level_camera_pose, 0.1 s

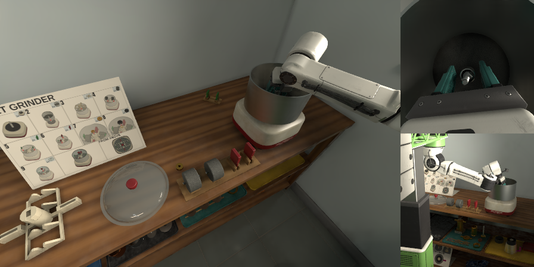R 304 400 574, 6 89 46, 99 0 -13, 55. Base. Camera 1403, 0 75 66, 100 0 0
R576600393506589546599500487055 B500500500

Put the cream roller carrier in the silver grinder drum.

R576595393506589546599500487055
